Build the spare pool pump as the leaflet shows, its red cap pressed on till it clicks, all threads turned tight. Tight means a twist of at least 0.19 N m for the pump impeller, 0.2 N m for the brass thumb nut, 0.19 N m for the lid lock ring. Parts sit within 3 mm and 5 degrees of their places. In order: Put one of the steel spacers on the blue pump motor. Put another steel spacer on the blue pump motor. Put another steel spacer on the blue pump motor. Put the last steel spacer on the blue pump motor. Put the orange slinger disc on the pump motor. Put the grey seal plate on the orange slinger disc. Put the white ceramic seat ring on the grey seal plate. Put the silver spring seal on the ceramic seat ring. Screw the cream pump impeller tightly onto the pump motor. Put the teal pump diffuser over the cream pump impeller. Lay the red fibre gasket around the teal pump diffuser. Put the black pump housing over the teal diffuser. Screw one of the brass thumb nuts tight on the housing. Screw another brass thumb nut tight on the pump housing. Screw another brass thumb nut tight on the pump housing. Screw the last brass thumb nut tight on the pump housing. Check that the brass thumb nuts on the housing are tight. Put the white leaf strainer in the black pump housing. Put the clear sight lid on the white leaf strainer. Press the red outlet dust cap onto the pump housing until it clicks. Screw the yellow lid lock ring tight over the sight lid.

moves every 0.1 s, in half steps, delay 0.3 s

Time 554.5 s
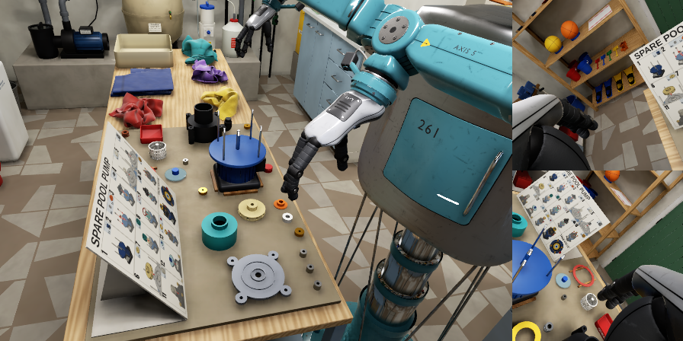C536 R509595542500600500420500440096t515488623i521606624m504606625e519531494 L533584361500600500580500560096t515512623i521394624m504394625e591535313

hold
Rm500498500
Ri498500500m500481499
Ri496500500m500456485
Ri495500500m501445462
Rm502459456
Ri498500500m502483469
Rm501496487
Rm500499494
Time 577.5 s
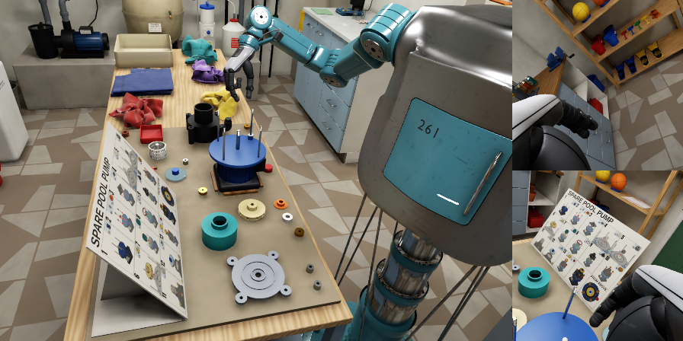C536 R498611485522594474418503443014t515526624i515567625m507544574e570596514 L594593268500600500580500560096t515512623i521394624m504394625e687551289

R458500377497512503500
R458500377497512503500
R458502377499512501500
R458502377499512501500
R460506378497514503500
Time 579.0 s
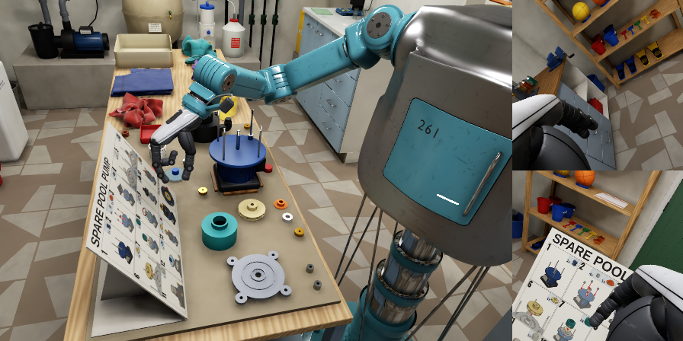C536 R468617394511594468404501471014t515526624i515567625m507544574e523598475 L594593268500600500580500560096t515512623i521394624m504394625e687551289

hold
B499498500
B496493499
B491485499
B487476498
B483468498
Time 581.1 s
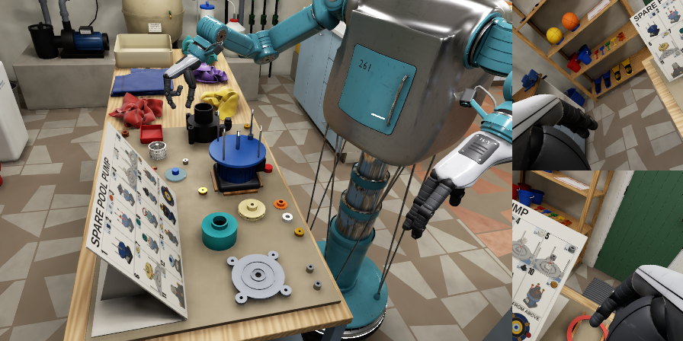C536 R456618489509594467403500475014t515526624i515567625m507544574e516598570 L578592359500600500583500556096t515512623i521394624m504394625e671551378

B489481499
B494488499
hold
hold
hold
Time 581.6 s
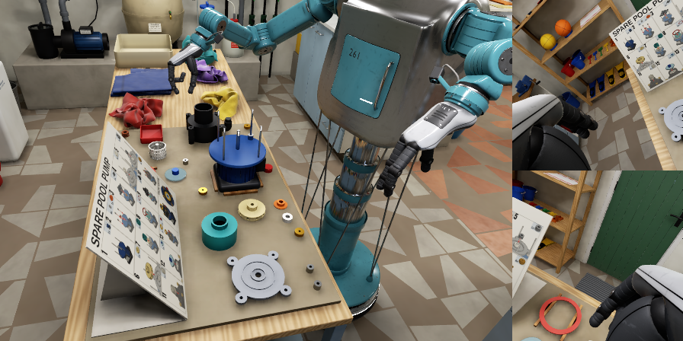C536 R455618507508594467403500476014t515526624i515567625m507544574e515598585 L576592376500600500583500556096t515512623i521394624m504394625e669551392

hold
hold
hold
hold
hold
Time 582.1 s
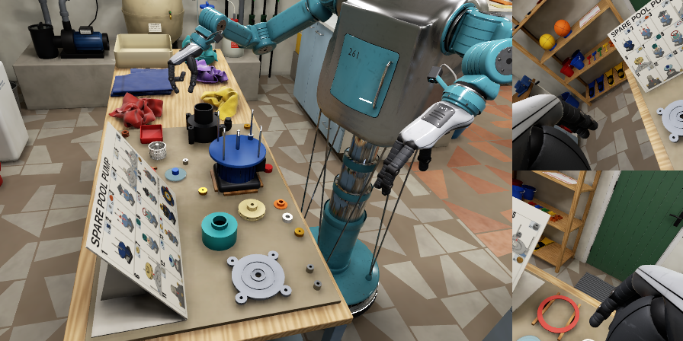C536 R455618508508594467403500476014t515526624i515567625m507544574e515598586 L575593377500600500583500555096t515512623i521394624m504394625e669551393

hold
hold
R500504500 L500504500
R500512500e500516497 L500512500e499514499
R500524500e501530496 L500524500e499528499
R500536500e500542494 L499536499e499540499
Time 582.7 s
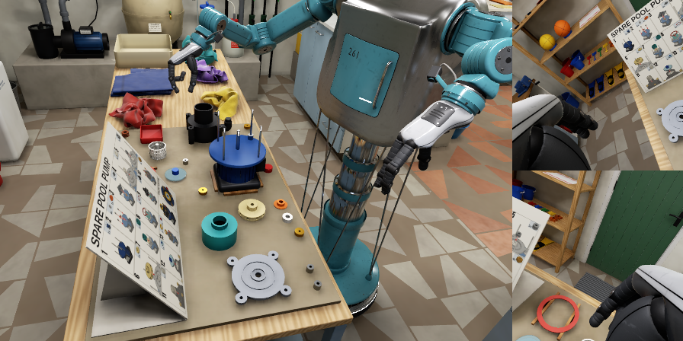C536 R455618508508594467403500476014t515526624i515567625m507544574e515598586 L575593377500600500583500555096t515512623i521394624m504394625e669551393

R499544499e500546497 L499544499e499544499
R499554499e501550499 L500552500e499546499
R500550500500500500500e501548499 L500552500e500544500
R500544500e499546499 L500546500e499542499
R500542500e497546497 L500540500e499540499
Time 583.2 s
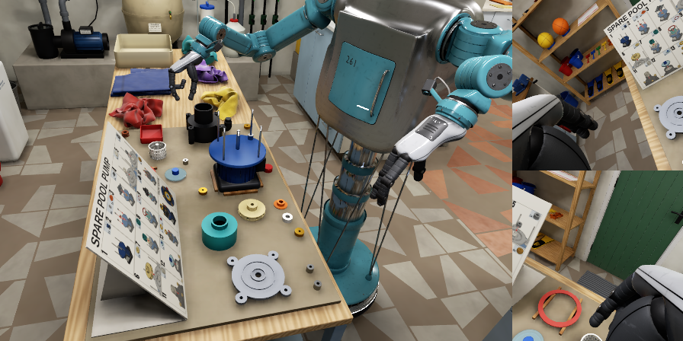C536 R455625508508594467403500476014t515526624i515567625m507544574e515606585 L575600377500600500583500555096t515512623i521394624m504394625e668559393

R500542500e499546499 L500540500e499540499
R500540500e496544499 L500540500501500499500e499540499
R500540500e496544499 L500542500e499540499
R500542500e497544500 L500542500e499540499
R500544500e497546500 L500544500e501538499
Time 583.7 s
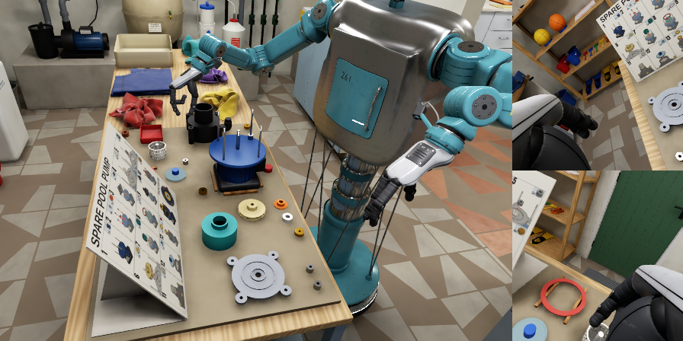C536 R454639508508594467403500476014t515526624i515567625m507544574e515622585 L575614377500600500583500556096t515512623i521394624m504394625e668572393

R500540500e496544499 L500540500e500538500
R500542500e496544499 L500542500e500536500
R500542500e497544500 L500540500e500534500
R500538500e496544499 L500538500e500532500
R500538500e496544499 L500540500e500532500
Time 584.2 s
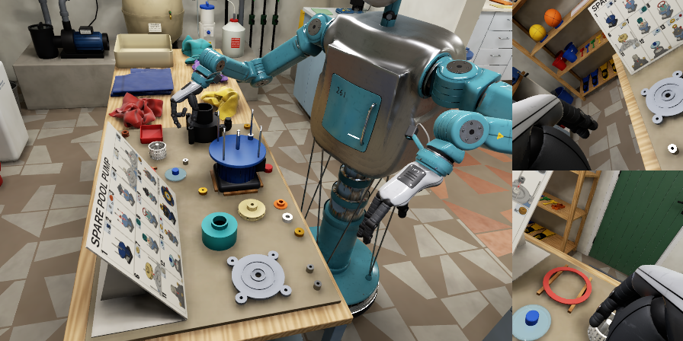C536 R455650508508594467403500476014t515526624i515567625m507544574e514634585 L575625377501600501583499556096t515512623i521394624m504394625e668583392

R500540500e496544499 L500542500e501532501
R500540500e494544500 L500538500e501530501
R501534501e492544500 L500532500e501528501
R501524501e492538500 L500524500499500501500e503524503
R500512500e494524497 L501514501
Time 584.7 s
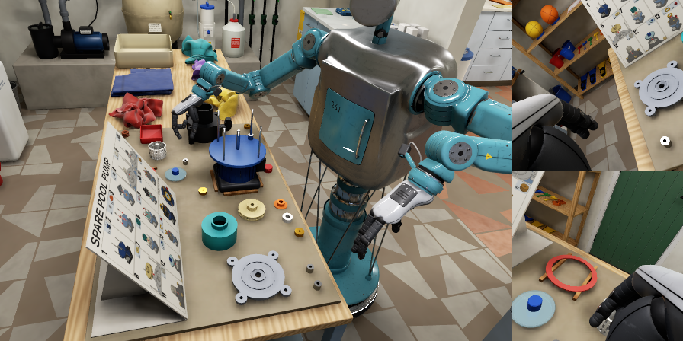C536 R454661508508594467403500476014t515526624i515567625m507544574e513646585 L575636377501600501583499556096t515512623i521394624m504394625e668591392

hold
R501500499
hold
hold
hold
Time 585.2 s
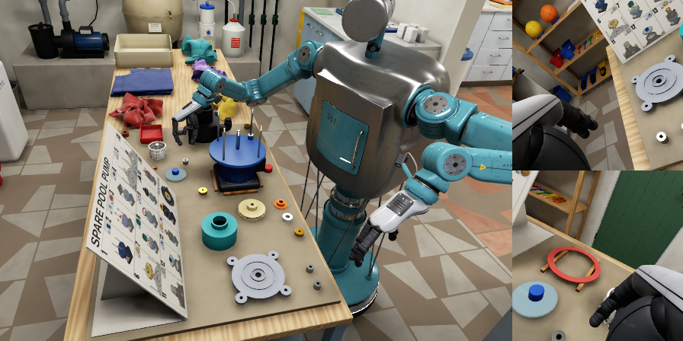C536 R455665508508594467403500476014t515526624i515567625m507544574e512651585 L575640377500600500583500556096t515512623i521394624m504394625e669594393

R504510496
R507516493499498501500
R505512494
hold
hold
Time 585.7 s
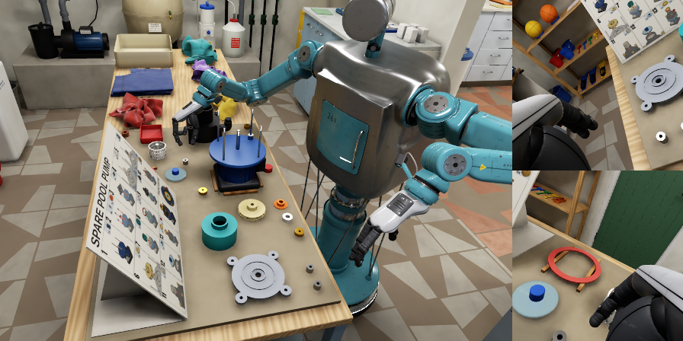C536 R455666508508594467403500476014t515526624i515567625m507544574e512652585 L575641377500600500583500556096t515512623i521394624m504394625e669594393

R499514486
R498530473
R495538470
R495540473
R496538483
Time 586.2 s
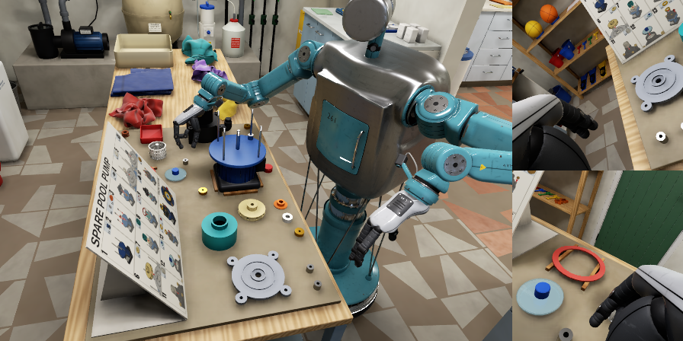C536 R456669506508594467403500476014t515526624i515567625m507544574e513653584 L575641377500600500583500556096t515512623i521394624m504394625e669594393

R498532493
R501520499
hold
L500500500
Rt500503500i500497500
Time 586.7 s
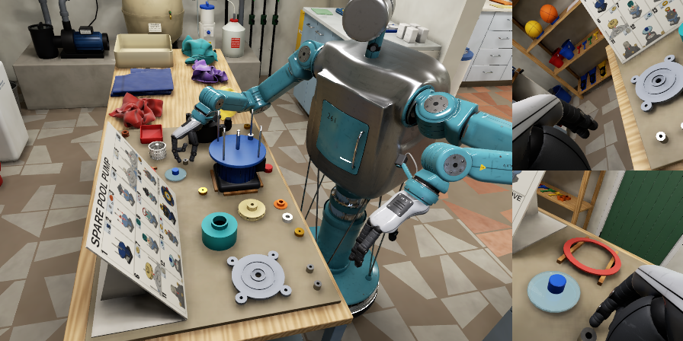C536 R455678500508594467403500476014t515526624i515567625m507544574e515657579 L575641377500600500583500556096t515512623i521394624m504394625e669594393

Rt500506500i500495500
hold
Rt500505500i500495500
Rt499505500i500495500
Rt500506500i501495500
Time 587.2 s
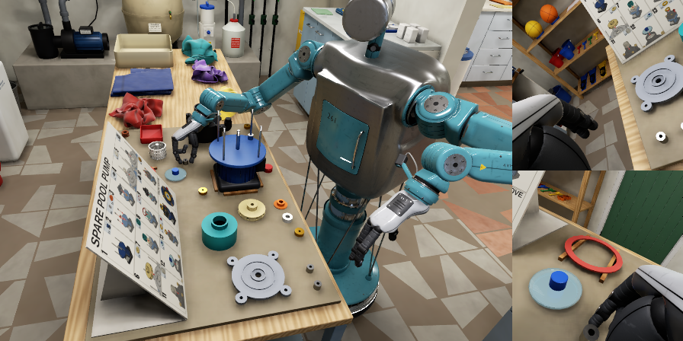C536 R455679500508594467403500476009t515529625i516563625m507544574e515657579 L575641377500600500583500556096t515512623i521394624m504394625e669594393

Rt500503499i501498499
Rt500507498i501494498m500500499
Rt500511496i501491496m500500497
Ri501491497
Rt500509497i501492498m500500497
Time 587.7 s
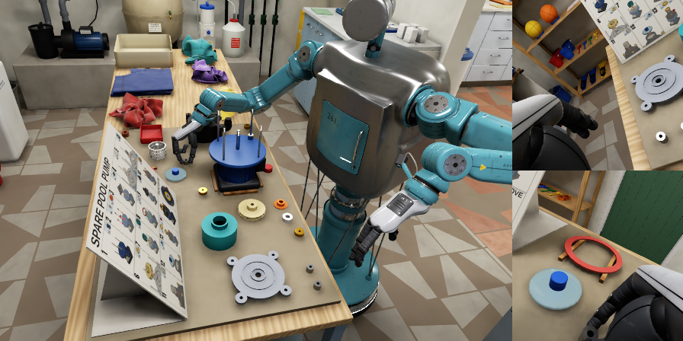C536 R455679500508594467403500476005t516531625i516560625m507544574e515657579 L575641377500600500583500556096t515512623i521394624m504394625e669594393

Rt500505498i500496499m500500497
Rt500505499m500500497
Ri501496499m500500497
hold
R500498500
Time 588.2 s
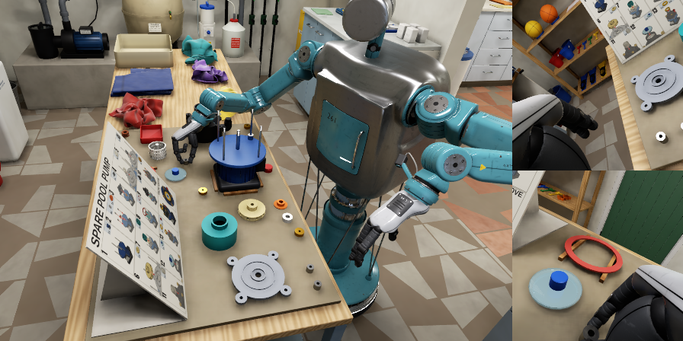C536 R455679500508594467403500476004t515532624i516560625m507544569e515657579 L575641377500600500583500556096t515512623i521394624m504394625e669594393

R500476500
R501448499499496499500
R508416497499484499500
R514392494500470500500
R517380494500464500500
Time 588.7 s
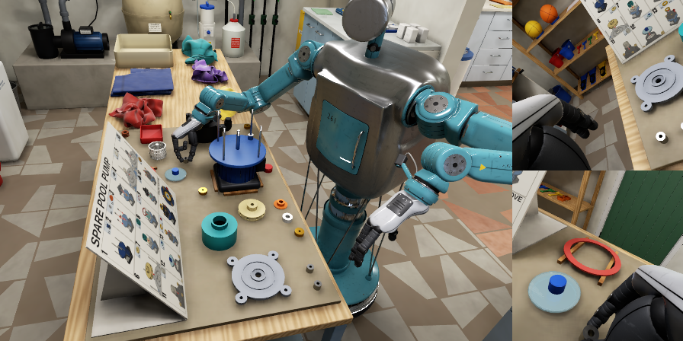C536 R455674500509594467403500475004t515532625i516560626m507544567e513656579 L575641377500600500583500556096t515512623i521394624m504394625e669594393

R520380494501462499500t501506498i500493498
R521378492501462499500t502507498i501492498m500500498
R521378492500460500500t501508497i501491497
R526380489499458499500t501510497m500500497
R538388486499456499500t500509498m500501498e456432468
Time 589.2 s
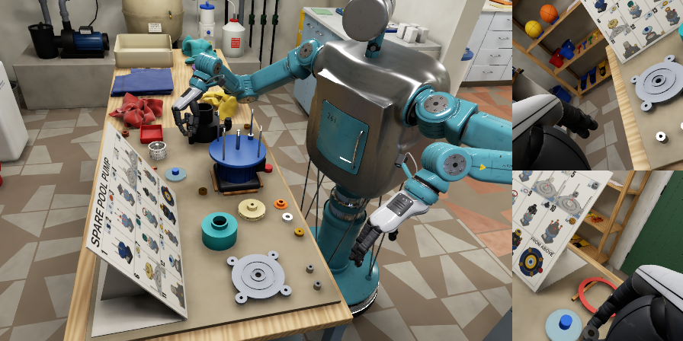C536 R460643499519594471416500446004t516532624i516560626m507544566e500642576 L575641377500600500583500556096t515512623i521394624m504394625e669594393

R563424479500460500500t501510497e472448483
R584464474500466500500t501508498m500501499e487470496
R580488476499474499500t501510497e494484503
R557498482499482499500i502490497e497494500
R528502490499490499500
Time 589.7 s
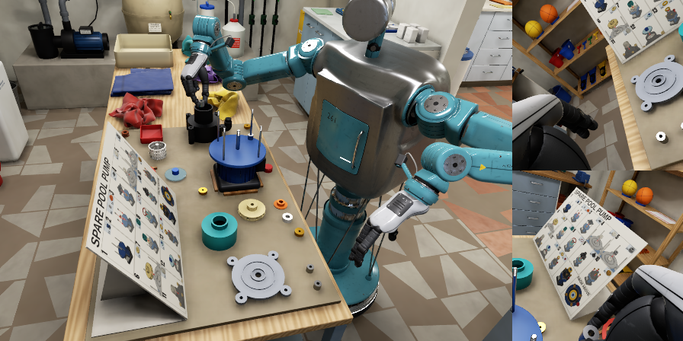C536 R472620495527594479439500421004t516533624i516560625m507545564e491629570 L575641377500600500583500556096t515512623i521394624m504394625e669594393

R510502495t501509498i501491497
Rt501505499i501494498
R500500500t500504499i500496499m499499501
R500502500t501505499m499499502
R500510500501500501500m500499503
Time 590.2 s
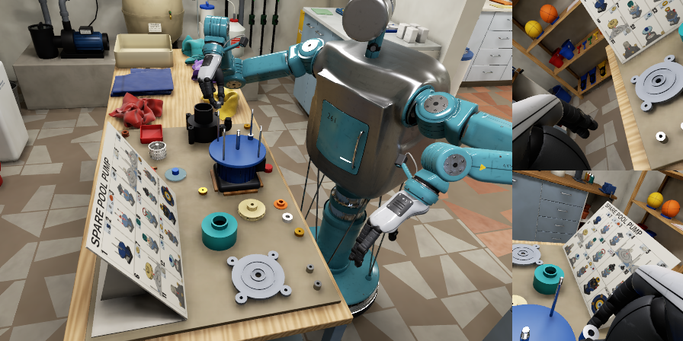C536 R483620492529594482448500414005t516533624i516559625m507545563e491627570 L575641377500600500583500556096t515512623i521394624m504394625e669594393

R501518501
R504516501
R503508500
R500504497
R498504496500500500500
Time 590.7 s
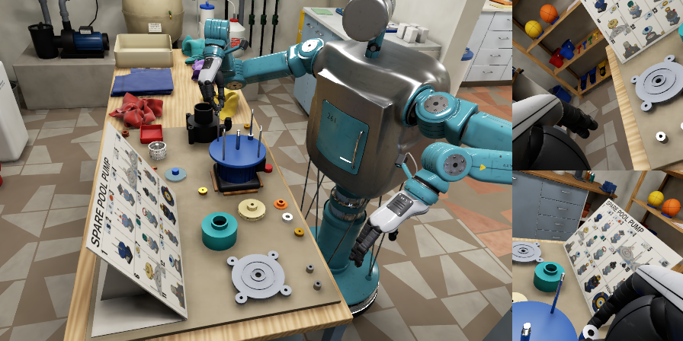C536 R483622492529594482448500414004t516533625i515560626m507544566e491629572 L575641377500600500583500556096t515512623i521394624m504394625e669594393

hold
R497500500
R497500503
R499502504
R501504501
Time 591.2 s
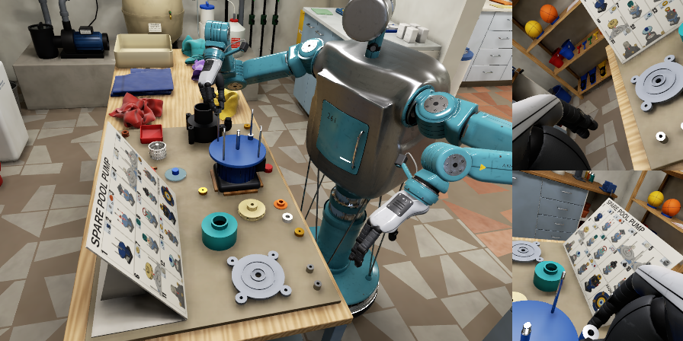C536 R483623492529594482448500414004t516533625i515560626m507544566e492629571 L575641377500600500583500556096t515512623i521394624m504394625e669594393

R501504499
R501504499
R501504499
hold
hold
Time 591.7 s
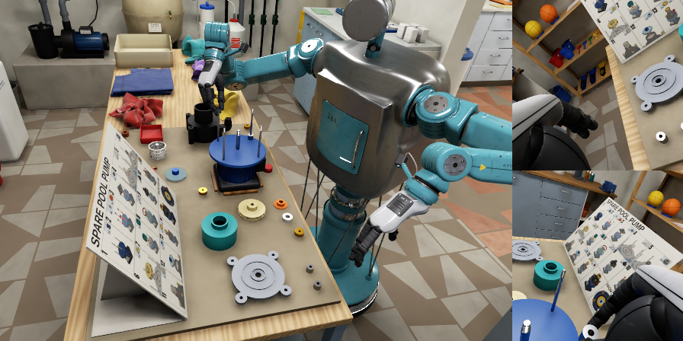C536 R483624492529594482448500414004t516533625i515560626m507544566e492630572 L575641377500600500583500556096t515512623i521394624m504394625e669594393

hold
R500524500
R500550500
R500564503t499504499i501494498m500500501
R501566501
R500566500
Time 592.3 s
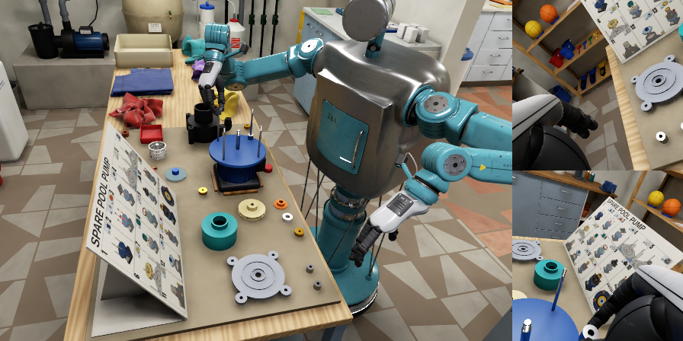C536 R483628492529594482448500414004t516533625i515560626m507544566e494633574 L575641377500600500583500556096t515512623i521394624m504394625e669594393

R500564500
R500556500
R500542500
R501522501
hold
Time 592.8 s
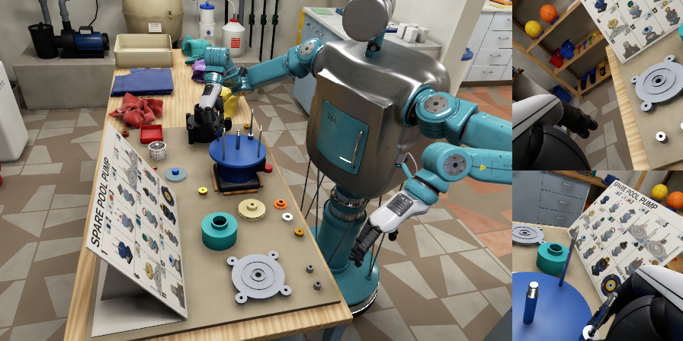C536 R483644492529594482448500414005t515532625i516560625m507544567e499639579 L575641377500600500583500556096t515512623i521394624m504394625e669594393

Rt501505499
Rt501506498i501493498m500500499
Rt501505499i501494499
Rt500501500i500498500
Rt500499500i500501500m500500501
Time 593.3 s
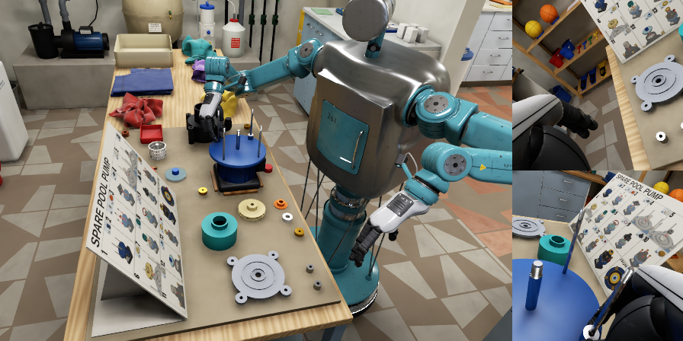C536 R483649492529594482448500414004t515532625i516560625m507544567e501641580 L575641377500600500583500556096t515512623i521394624m504394625e669594393

Rt500498500m500500501
Rt500497500i500502499
Rt500497500i500502499
Rt500496500i500503500
hold
Rt500497500i500501500
hold
Rt499498500
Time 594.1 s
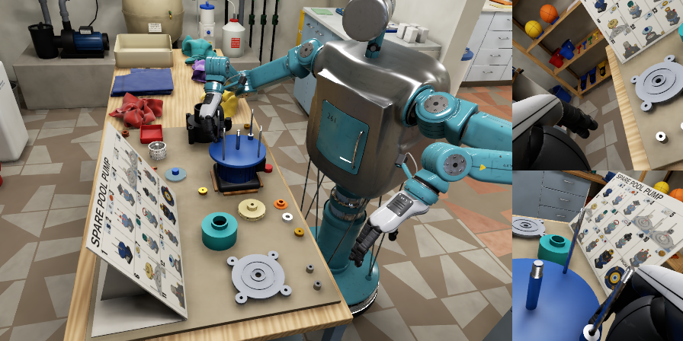C536 R483649492529594482448500414010t515529624i516564625m507544567e501641581 L575641377500600500583500556096t515512623i521394624m504394625e669594393

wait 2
Rt499499501 Lm500501500
Li498500500m500515500
Li496500500m500547485
Li495500500m501555465
Lm502541453
Li498500500m502517465
Lm501505483
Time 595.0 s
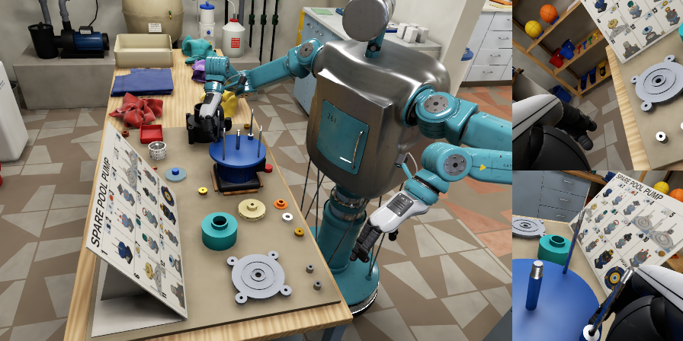C536 R483649492529594482448500414011t515528625i516564625m507544567e501641581 L575641377500600500583500556080t515512623i517394624m504439610e669594393

hold
Rt499499500
R492490506 L493510499503500503500t500495501i500505501m500500499
R478470515 L483526498509502505500t500489501i500511501
R468456541503508506500t500501499m500500502 L469548496516506509500t500487501i500512501
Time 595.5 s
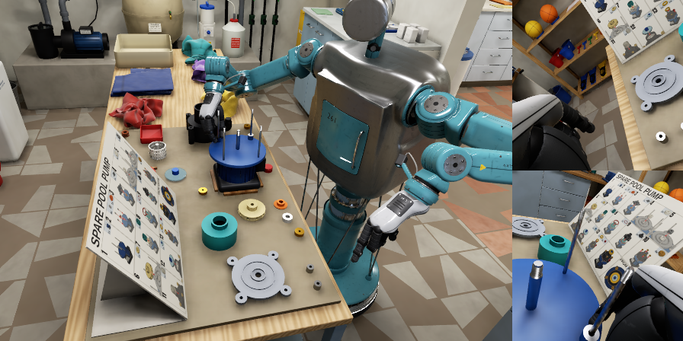C536 R483649492529594482448500414011t515528625i516564625m507544567e501641580 L575641377500600500583500556072t515512623i516394624m506457575e669594393

R466456578512520511500m500500505 L457570493523506513500t500487500i500513500
R470460606518530516500m499500505 L452582493526506516500t500488500i500513500
R475468618519534518500m499499504 L449584494528508517500t500487500i500513500
R476472620521534519500m499500502e538444589 L454574493523506516500t500487500i500513500
R476474617521534519500t500501500m500500502e543446578 L467556494516504512500t500488500i500512500
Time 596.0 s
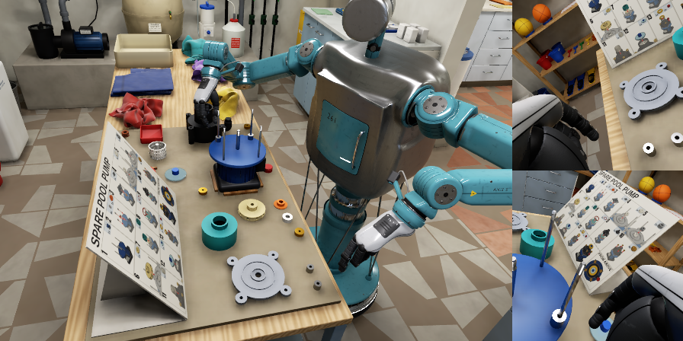C536 R476640504522596485440501420011t515528624i516565625m507544570e500635586 L567653376493599514585499552048t515496624i516411625m506456574e665598390

R480478601518530516500e541462559 L480534498509502508500t500490500i500511500
R486482577513522512500 L492514500t500491500i500504500
R492490547510514507500 L499502499500500500500t500498500i500504500
R495498520 Lt500497500i499502500
Lt500498499i500503499
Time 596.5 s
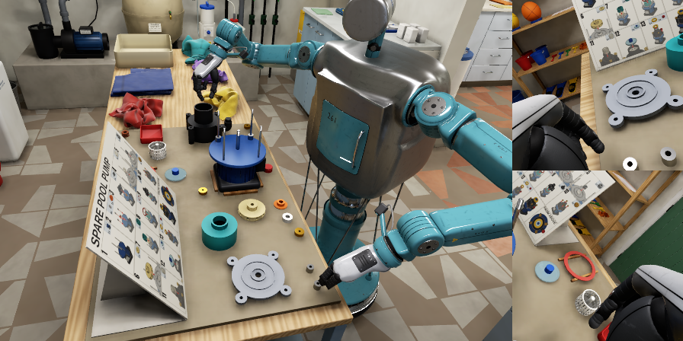C536 R469633536502600498418500443010t515529624i516565625m506543574e511622609 L558668376483594530587500548019t515478624i516430625m506456574e657609386

R499500501500500500500 Lt501489497i501511497m500500498
R500500500 Lt500498500i500502500m500500499
Lt500493499i500506499m500500499
Lt499504502i499495502m500500501
L497502500
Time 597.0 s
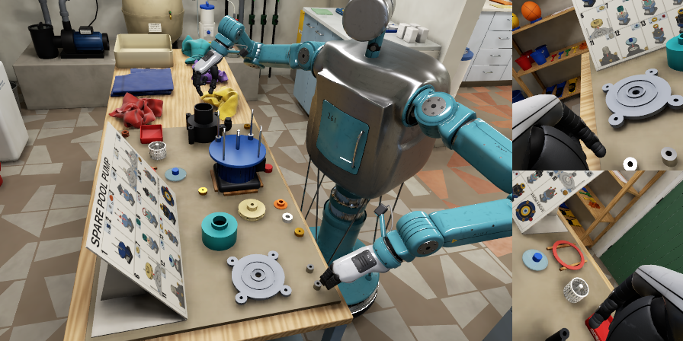C536 R468632539500600500416500445010t515529624i516565625m506543574e512622610 L558668376483594530588500548008t516470623i516438624m506456573e657609386

L489512509
L479526516t500502500
L477536519
L479542516
L488540510
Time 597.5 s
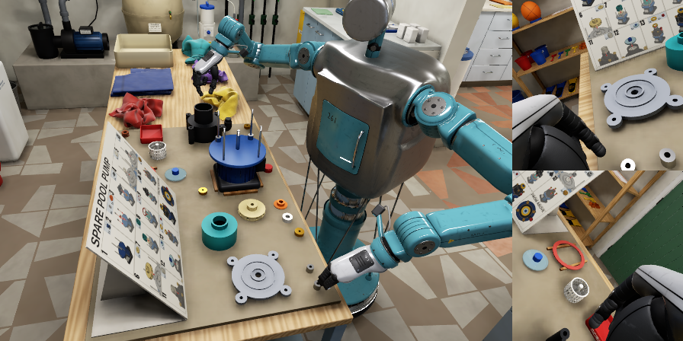C536 R468633539500600500416500445010t515529624i516565625m506543574e512622610 L556670377483594530588500548014t515474625i515433626m506456574e655611386

L493532505
L499518501
hold
hold
L500500500t500496500i500504500
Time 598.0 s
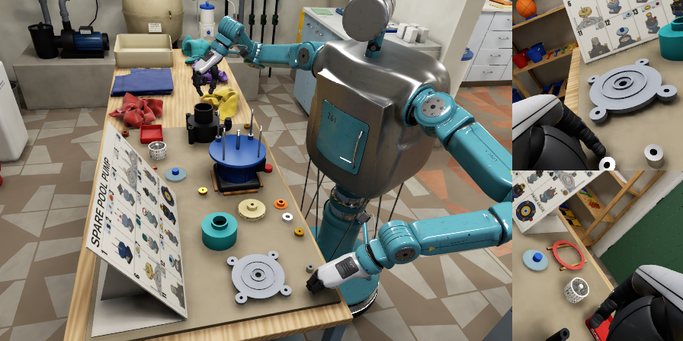C536 R468633539500600500416500445010t515529624i516565625m506543574e512622610 L553679380484594530588500548014t515474624i515433626m506456574e652616385

Lt500494500i500506500
Li500506500
Lt500495500i501507500
Lt500495500i501507500
Lt500498499i500504499
Lt501494498i501507497m500500499
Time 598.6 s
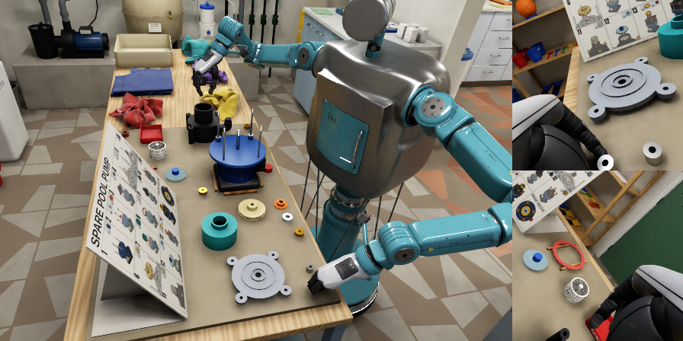C536 R468633539500600500416500445010t515529624i516565625m506543574e512622610 L553679380483594530588500548007t515469625i515439626m506456574e652616386

Lt501490497i502510496m500500497
Lt502489496i502510496
Lt501488497i501511497m500500497
Lm500500497
Lm500500497
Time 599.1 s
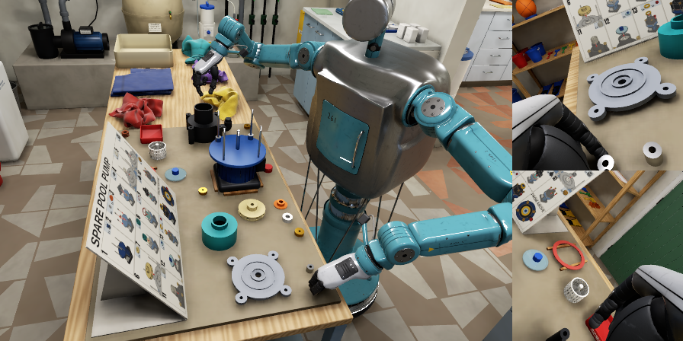C536 R468633539500600500416500445010t515529624i516565625m506543574e512622610 L553679380484594530588500548005t515469624i516441626m506456573e652616386

Li502511496m500500497
L499496501
L495472506t502489497m500500497
L488446513
L472424537500504500500m500500497
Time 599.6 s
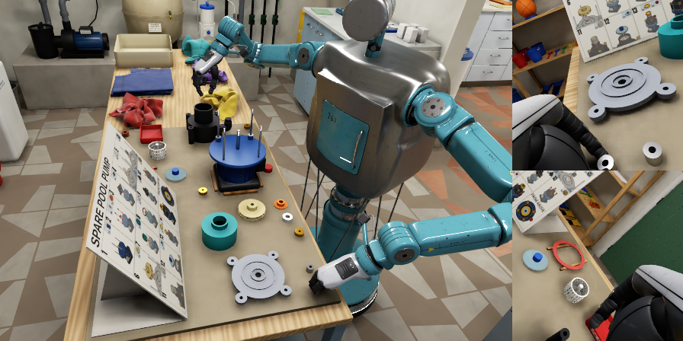C536 R468633539500600500416500445010t515529624i516565625m506543574e512622610 L553679380484594530588500548004t515468624i516441626m506456568e652616386

L456412560500508500500
L446406573500508500500
L444408576500508500500m500499498
L441412579500508500500
L438418585500510500500
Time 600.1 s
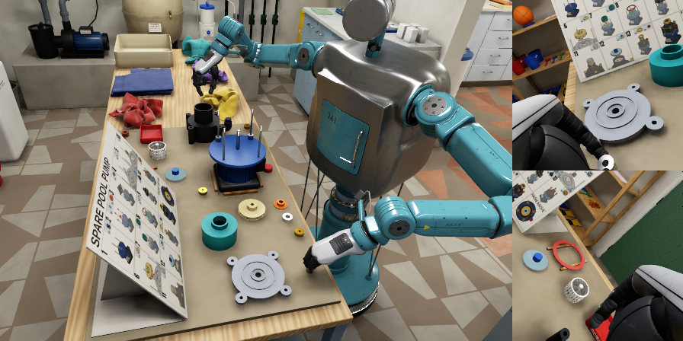C536 R468633539500600500416500445010t515529624i516565625m506543574e512622610 L547664388484594530589500546004t515468624i516441626m507456564e649615384

L433430590500510500500
L429442595501508501500
L426452598501508501500
L426458601500508500500e376490522
L425462602500508500500e378482532
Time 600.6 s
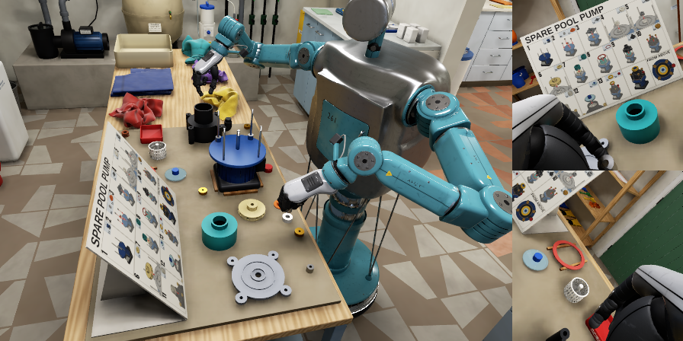C536 R468633539500600500416500445010t515529624i516565625m506543574e512622610 L531641410487594531592500539005t515468624i516441626m507455562e626618382

L425462602500508500500e383478544
L425462602500508500500e388474554
L426462601500508503500
L426464598500508503500
L430464593500508500500
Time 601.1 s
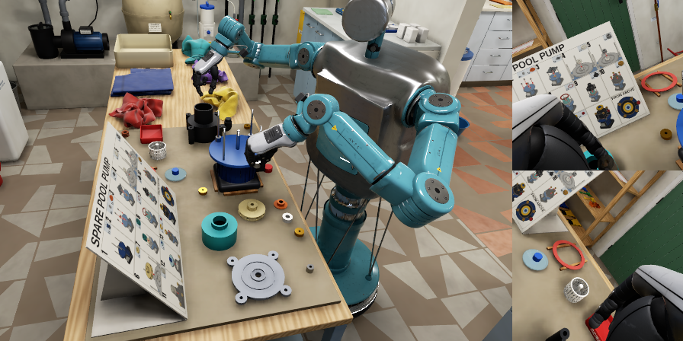C536 R468632539500600500416500445010t515529624i516565625m506543574e512622610 L509629440490594533595500531005t515468624i516441626m507455562e587614392

L445472577500506500500
L462480552500504503500
L480490525
hold
hold
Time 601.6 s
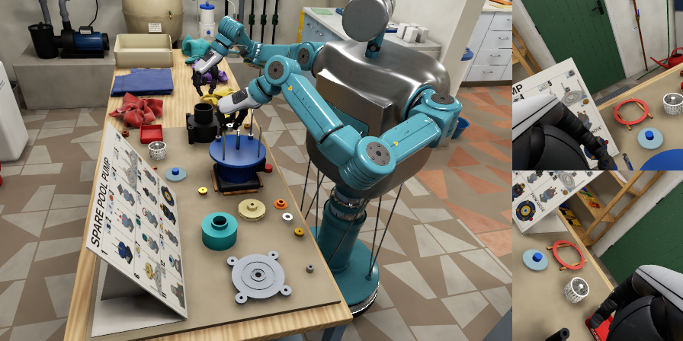C536 R468633539500600500416500445010t515529624i516565625m506543574e512622610 L492620462492594533597499525005t515468624i516441626m507455562e568607407

hold
hold
L500512500500500497500
L500522500500500494500
L500518500501500496500
L500508497
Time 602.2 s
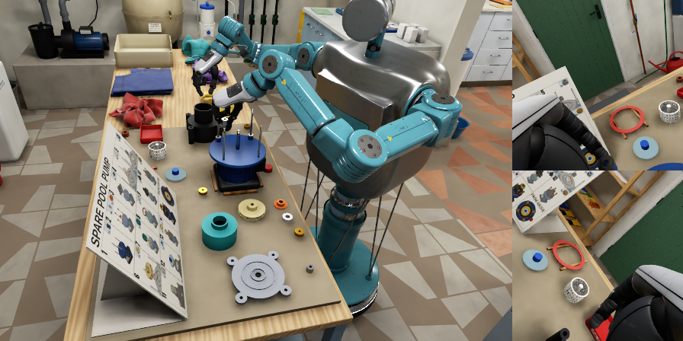C536 R468633539500600500416500445010t515529624i516565625m506543574e512622610 L490619465491594533597500524005t515468624i516441626m507455562e566607410

L498504496
L497502497
hold
L497500503
L499502504
